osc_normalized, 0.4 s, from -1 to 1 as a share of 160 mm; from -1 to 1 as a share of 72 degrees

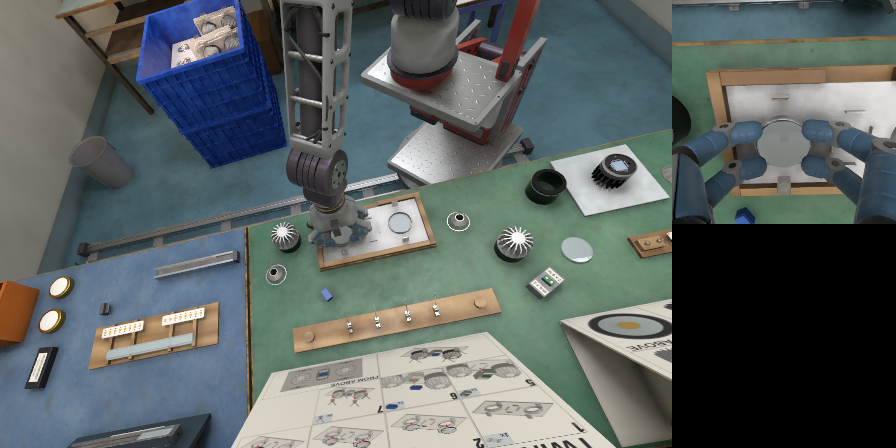R 756 125 18, -1 0 -100, -78 63 0, 33, tips 18 -26 130, 18 23 130, -18 24 130, -18 -24 130. Base. Camera 926 407 655, -25 -43 -87, -66 73 -17

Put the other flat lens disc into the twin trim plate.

[0.000, 0.000, 0.000, 0.000, 0.000, 0.000, 0.24, 0.000, -0.028, -0.001, 0.000, 0.052, 0.006, 0.000, 0.046, 0.005, 0.000, -0.045, 0.005, 0.000, 0.000, 0.000]
